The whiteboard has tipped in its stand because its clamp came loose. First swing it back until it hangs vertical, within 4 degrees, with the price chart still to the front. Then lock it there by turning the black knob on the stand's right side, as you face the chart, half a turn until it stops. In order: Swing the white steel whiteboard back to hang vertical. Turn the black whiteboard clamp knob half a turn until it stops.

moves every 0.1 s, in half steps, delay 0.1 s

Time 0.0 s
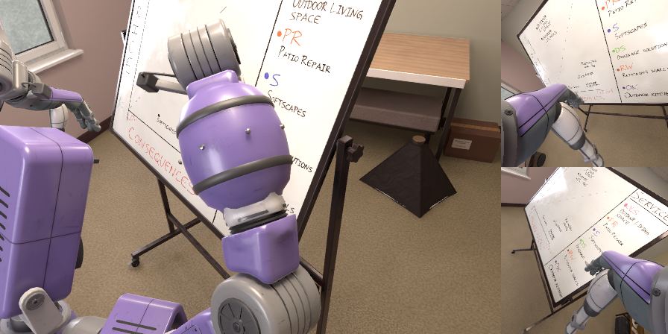C536 R491584377500600500523500597096t515488623i521606624m504606625r487607622e504591306 L412595405500600500477500403096t515512623i521394624m504394625r487393622e346591389

hold
R506502501503498500500t500506501i500494501m500494500r500494500 L502504503
R511506501507498499500t500511501i500489501m500488500r500488500 L507512509502502499500
R524514504517494499500t500511501i500488501m500488500r500488500 L517524522503504495500
R537520508526490500500t500511500i500490500m500488500r500489500 L526534533507506492500
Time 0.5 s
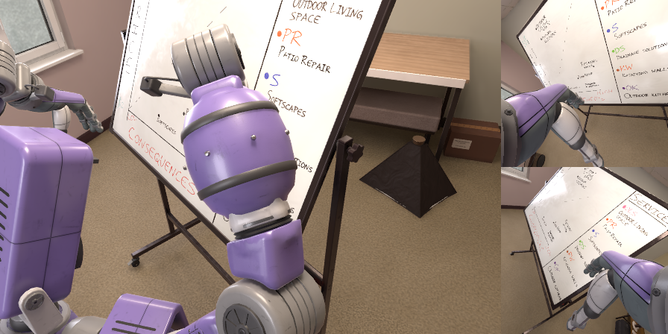C536 R493585378500600504522496598086t515497624i521596626m504597625r488597622e506592306 L413597407501600501476501403096t515512623i521394624m504394625r487393622e346591389

R553528509533488499500t500513501i500494501m500497500r500495500 L536548545508508491500
R567536513543484499500t500501500i500500499m500499500r500499500 L545560556510510487500
R574540515550482498500t500505500i500498500m500498500r500498500 L550568563510512484500
R575542517552482497500t501519499i500489500m500492500r500498500 L552574566512512486500
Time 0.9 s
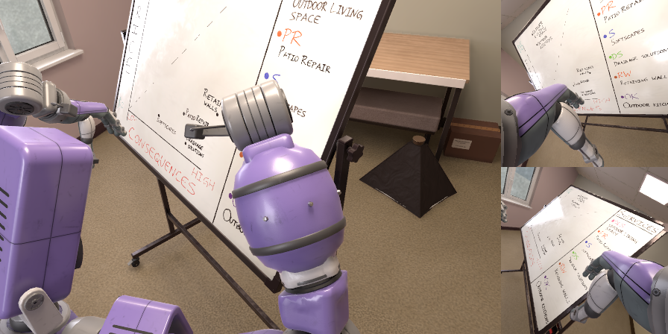C536 R505591381499595531511469594070t515506625i521590625m504591625r488591622e518608300 L421608418509599507470509405096t515512623i521394624m504394625r487393622e344598396

R576544518552480497500t500499500i500499500m500498500 L550576565513512484500
R577546520553480499500 L550578565512512483500
R579546522553480499500 L548578564512512483500
R580546523552480497500 L548578564513514484500e498554530
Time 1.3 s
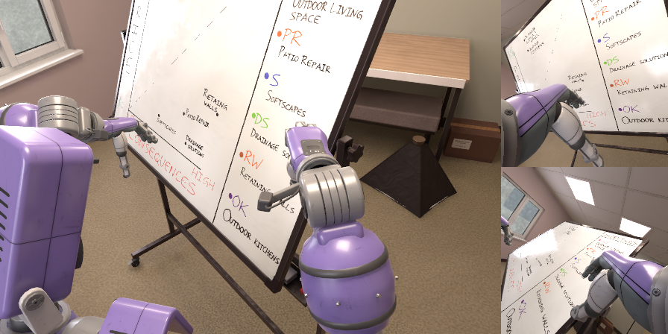C536 R521600387493576565498435576066t515507625i521588626m504588625r488589622e531641303 L433624432521597514464521409096t515512623i521394624m504394625r487393622e343610405

R578548524552482497500 L548580564512514486500
R577548526551482500500 L547582562512512486500
R578548530550480498500 L546584561512512483500
R577548533552480497500 L545586559512512483500
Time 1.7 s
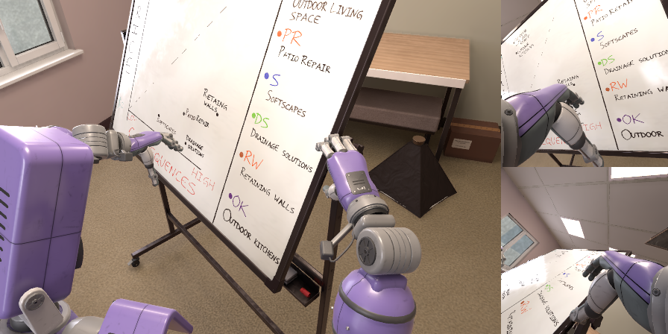C536 R537608393482546587489411545069t515505625i521588625m504588625r488589622e531671313 L443641445533592520458533416096t515512623i521394624m504394625r487393622e343622411

R577546536552482497500 L543588558513512484500
R571544538549482497500 L542588556513512484500
R560538539544484498500 L537592550512512483500
R547530539537488498500 L533596545510510484500
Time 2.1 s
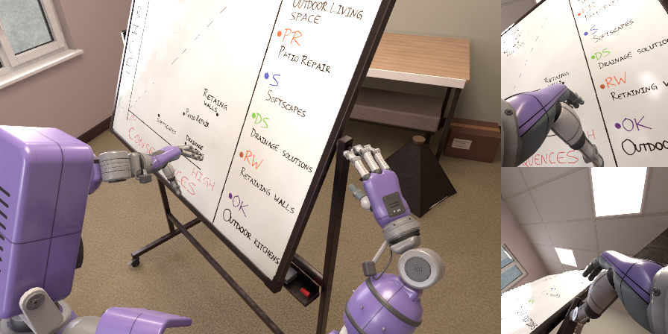C536 R553617401469511594484401507069t515505625i521589625m504588625r488589622e525684330 L453660458545586524455545423096t515512623i521394624m504394625r487393622e345638416

R532520531527492499500 L526586536510508487500
R520512522519494498500 L517578525508506491500
R510506513509498498500 L510558513503504495500
R505502503503500500500 L504538505
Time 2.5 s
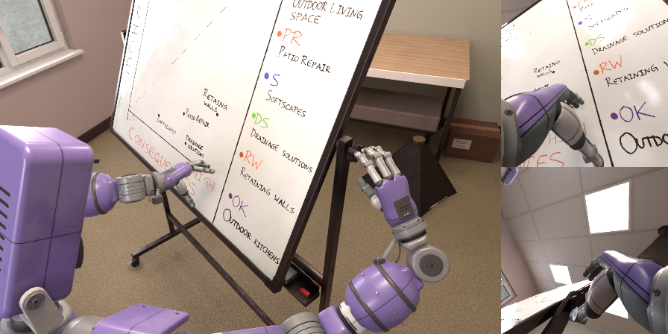C536 R558620407463494593484402487069t515505625i521589625m504588625r488589622e523681344 L458677465553581526454554429096t515512623i521394624m504394625r487393622e347654418

L501520502
hold
hold
R500500500
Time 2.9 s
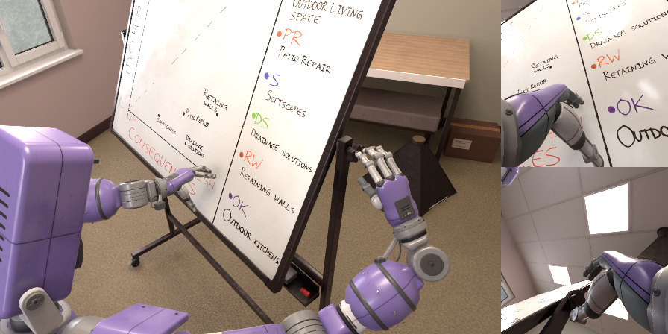C536 R559620407463493593484402486069t515505625i521589625m504588625r488589622e523680345 L459681465554580526454554429096t515512623i521394624m504394625r487393622e348659417

R502498506 L502502503
R504498515498498501500 L508504507
R507496528495496504500 L516508513
R507494538494496505500i500497500m500497500r500497500 L522512518
R500492541495496504500t500503500i500495500m500495500r500495500 L529516523
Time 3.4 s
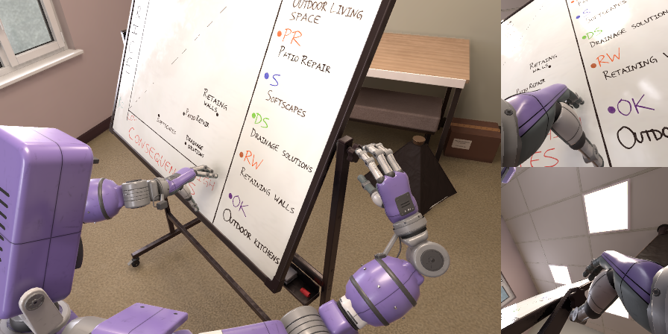C536 R559619410462494592486402488069t515505625i521589625m504588625r488589622e524677346 L460682466554580526454554429096t515512623i521394624m504394625r487393622e350659418

R492494542495496504500i500495500m500495500r500495500 L534520529
R491498533495496504500i500495500m500495500r500495500 L543528535
R496502521t500503500i500495500m500495500r500495500 L550528540m500496500
R499502511i500495500m500495500r500495500 L552524540
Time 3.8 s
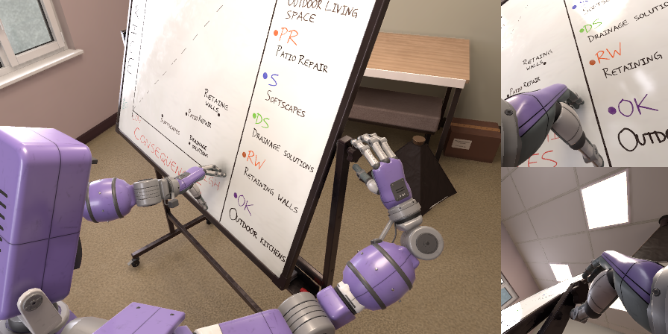C536 R558618418459496591488401491060t515508625i521583625m504583625r488583622e523673351 L467685472554580526454554429096t515512623i521394624m504396625r487393622e359660418

Rt500503500i500495500m500495500r500495500 L550518540
Rt500503500i500495500m500495500r500495500 L546512535
Rt500503500i500495500m500495500r500495500 L541510532m500501500
Rt500504500i500495500m500495500r500495500 L535506528m500501500
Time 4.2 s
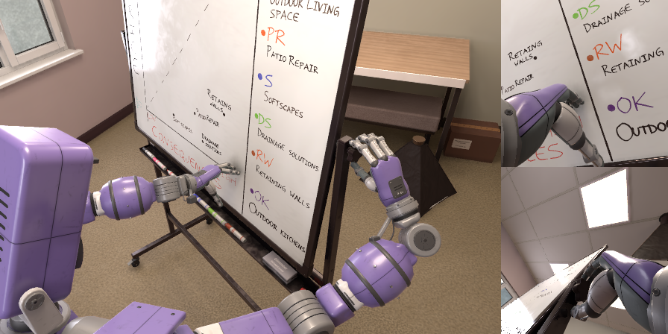C536 R558618420459496591489401491051t515511625i521576625m504576625r488576622e523673351 L478690480554580526454554429096t515512623i521394624m504393625r487393622e373660418

Rt500505500i500500499m500495500r500495500 L529504523
Rt500505500i500501500m500499500r500495500 L518500516
Rt500505500r500495500 L512500511
Rt500506499m500500499r500495500
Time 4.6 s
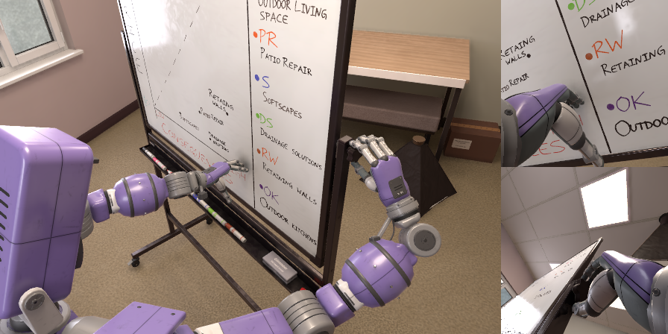C536 R558618419459496591489401491043t515516625i521576625m504573626r488570622e523673351 L484691485554580526454554429096t515512623i521394624m504394625r487393622e384658415

Rt500506500r500495500
Rt500507499i500495499m500496499r500502500
Rt501521495i500487497m500491498
R500500500498500501500t503534488i499479495m500487496
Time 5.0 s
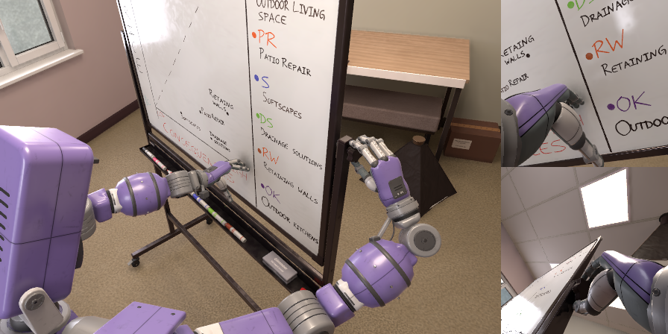C536 R558618420459496591489401491040t515520625i521576626m504574625r488565622e523673351 L484691486554580526454554429096t515512623i521395624m504394625r487393622e385658415

R500500500493498508500t504540485i499476494m500486496
R500498500488496514500t505540484i499475493m501485495 L502500499
R502496499478494527500t506542482i499473492m501484495r500499500e504520473 Li500498499
R503496500468492541500 Li500499500
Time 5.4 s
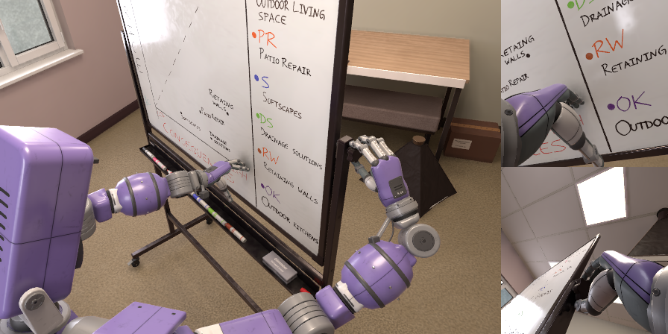C536 R558618420458498591494400495037t513522624i522574625m504573625r488569622e523674350 L484691486554580526454554429096t515512623i521395624m504394625r487393622e386658415

R503496500460490555500t508543481 L500500500
R504494502453488566500
R506494501451488570500
R507496502453488573500
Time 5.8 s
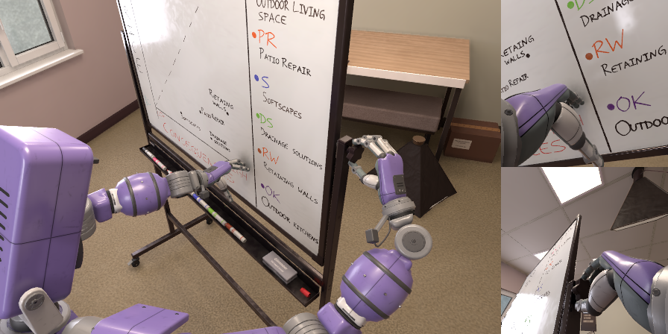C536 R558618420450507586530408524037t512521624i522573625m504572625r488568622e525679340 L484691486554580526454554429096t515512623i521395624m504394625r487393622e386658415

R507498502453490576500t511545481i498476493e528460416
R507500502456492576500
R506500501456494576500
R504500502457496578500
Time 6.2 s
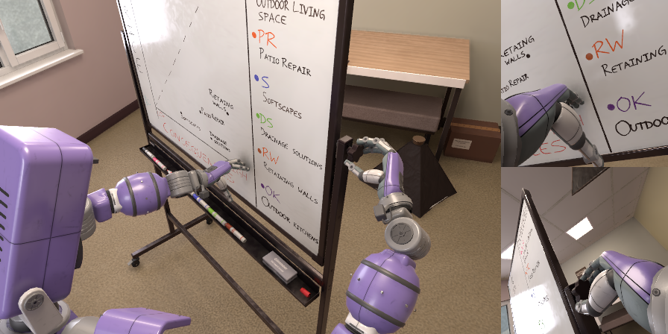C536 R558618420440506580566448554037t511520624i522572625m504571625r488568622e531672324 L484690486554580526454554429096t515512623i521394624m504394625r487393622e386657415

R504500502456498579500t513546480m500486496
R504500502457500578500
R504500502457504578500
R503500500457506581500
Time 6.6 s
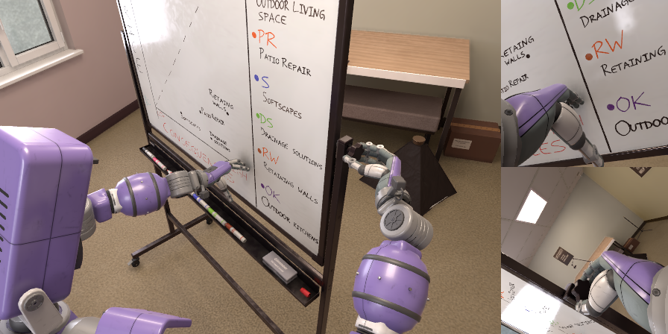C536 R558618420437497577577508563037t511521624i522572625m503571625r488568622e533656313 L484691486554580526454554429096t515512623i521394624m504394625r487393622e386658415

R503500500456508579500t515545480
R503500500453510579500
R503500500453512579500
R504500502452514577500
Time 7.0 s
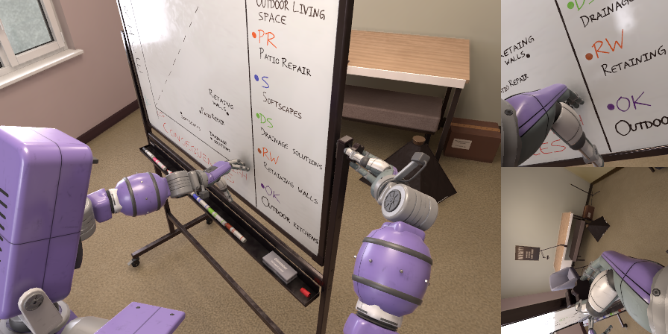C536 R558618420444490583558566547037t512521624i522573626m503572625r488568622e534653320 L484691486554580526454554429096t515512623i521394624m504394625r487393622e386658415

R504498502451514573500
R504498502451516570500
R504498502455514562500
R505500503460512552500
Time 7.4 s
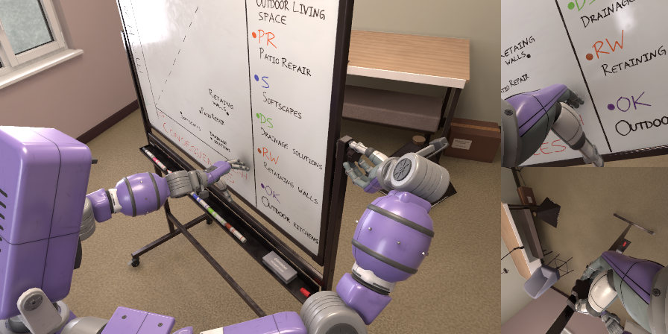C536 R558618419457495590517598514037t512522624i521573626m503572625r488568622e532645335 L484691486554580526454554429096t515512623i521394624m504394625r487393622e386658415

R505500503470508537500t514544480i498474491
R504502502480506523500
Rt519543481m501483495
R501502502495502507500
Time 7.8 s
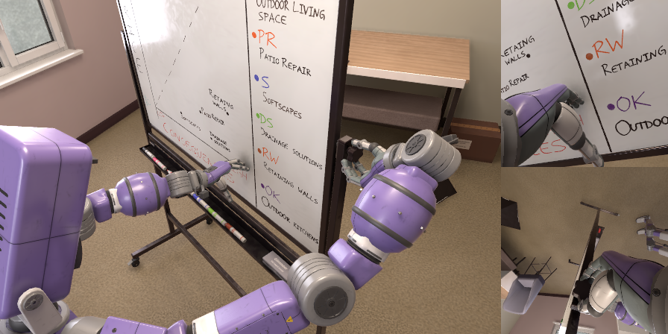C536 R558618420463504593491599492037t507523623i521573626m503574625r488568622e527634344 L484691486554580526454554429096t515512623i521394624m504394625r487393622e386658415

Rt522544480
hold
Rt517534488i498480494m501486496
Rt507512498i499493499m500495499
Rt500499500i500501500m499500500r500501500
Rt501499500i500501500m500501500r500502500
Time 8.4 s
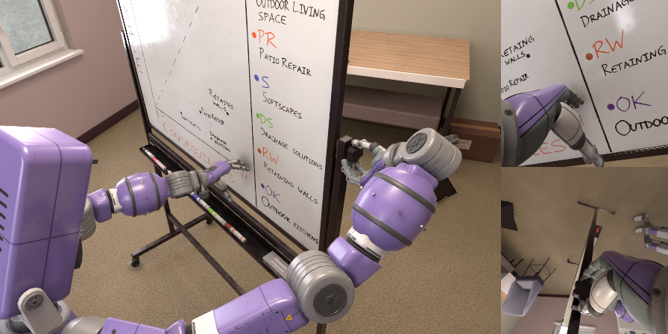C536 R558618420464504593489599491038t506522623i521574626m503575626r488568622e527634345 L484691486554580526454554429096t515512623i521394624m504394625r487393622e386658415

Rt502499500i500502500m500502500r500503500
Rt502499500i500502500m500502500r500503500
Rt503495500i500505500m500505500r500507500
Rt507489501i500509500m501509500r500511500
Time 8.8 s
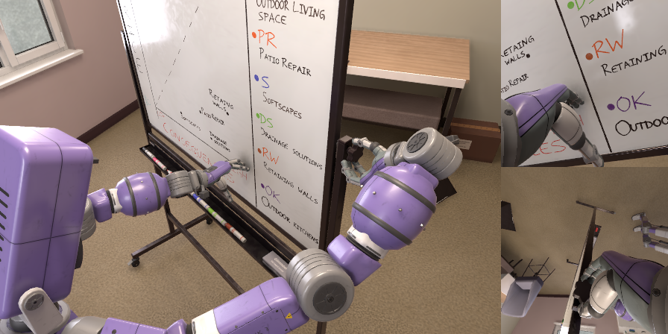C536 R558618420464505593488599491044t506518623i521577626m503578626r488571622e527633345 L484691486554580526454554429096t515512623i521395624m504394625r487393622e386658415

Rt508491501i500505500m501506500
Rt505497501i500501500m501501500
R499500498t502498500i500501499m500501499r500505500
R499500493500498497500t501494500i500507500m500507500r500509500 L496502495
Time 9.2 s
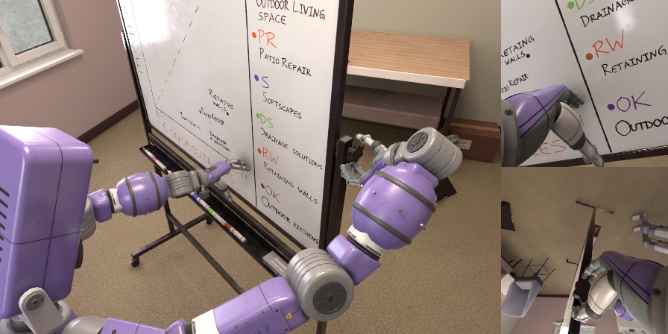C536 R558618420463505593488599490059t514510624i521582626m504584626r488582622e527633345 L484691486554580526454554429096t515512623i521395624m504394625r487393622e386658415

R500498484501496492500t501491500i500510500m500509500r500511500 L490500490
R495494471505492483500 L478498485
R486488460508490478500 L467496475
R474482449509486470500t500499500 L457494465
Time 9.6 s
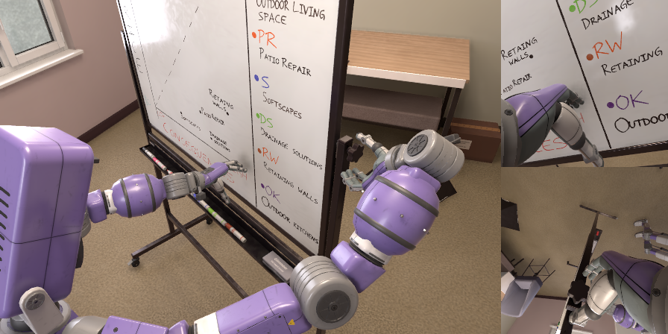C536 R557617415460506592497600492076t515502624i521592626m504592625r488593622e528635342 L481691484554580526454554429096t515512623i521394624m504394625r487393622e381659416

R464478445510482464500 L452494459
R455476444512480460500e515522439 L445494457
R452476449511480463500 L448494457e428502503
R455480459509482470500 L456494464
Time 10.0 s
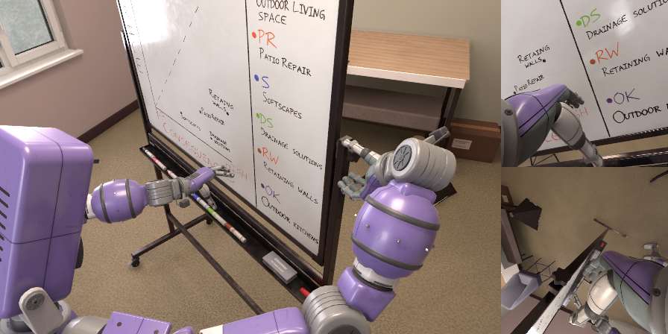C536 R549613404452510587524597501077t515501624i521592626m504593625r488593622e532641331 L470689475554580527455554429096t515512623i521394624m504394625r487393622e365662418

R462482469508486475500 L463496470
R475488479506490482500 L474500480
R484492487503492488500 L484500487
R492496493
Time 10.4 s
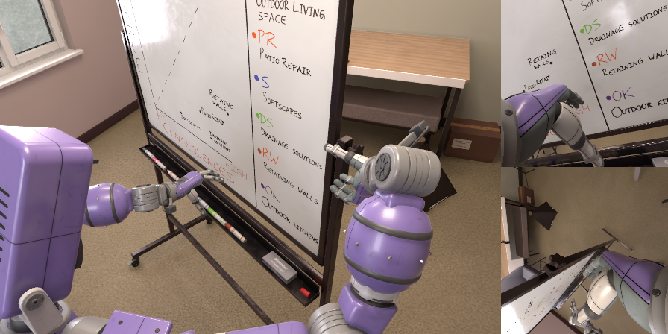C536 R542610397446515583539591509077t515501624i521592626m504593625r488593622e533643324 L463688469554580527455554429096t515512623i521394624m504394625r487393622e355663418

hold
hold
L500500500
hold
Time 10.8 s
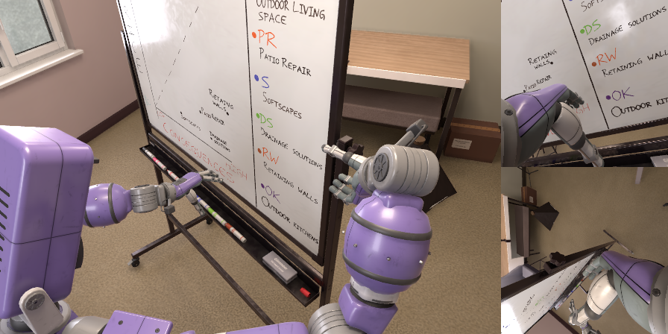C536 R541609397445515582540591510077t515501624i521592626m504593625r488593622e533643324 L463688469554580526454554429096t515512623i521394624m504394625r487393622e353663418

hold
hold
hold
hold
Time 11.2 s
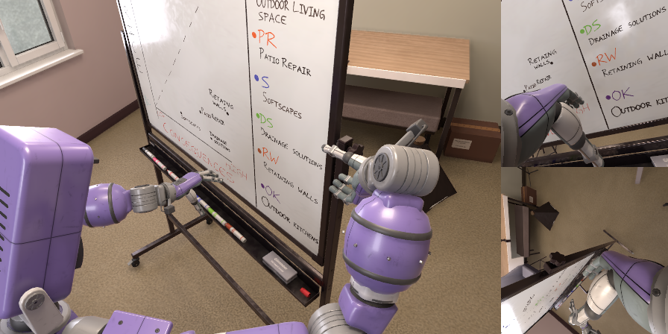C536 R541609397445515582540591510077t515501624i521592626m504593625r488593622e533643324 L463688469554580526454554429096t515512623i521394624m504394625r487393622e353662418

hold
hold
hold
hold
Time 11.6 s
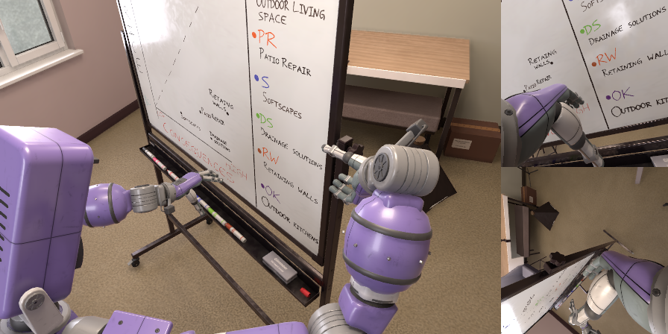C536 R541609397445515582540591510077t515501624i521592626m504593625r488593622e533643324 L463688469554580526454554429096t515512623i521394624m504394625r487393622e353662418

hold
hold
hold
hold
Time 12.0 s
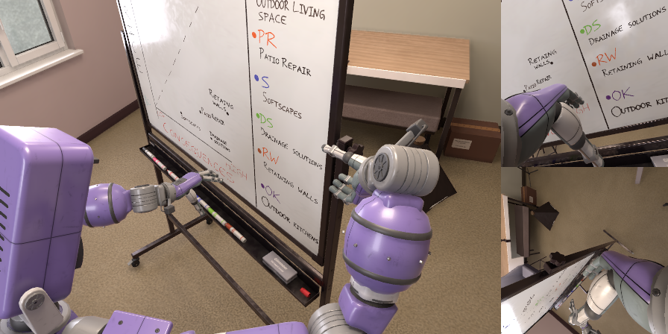C536 R541609397445515582540591510077t515501624i521592626m504593625r488593622e533643324 L463688469554580526454554429096t515512623i521394624m504394625r487393622e353662418

done
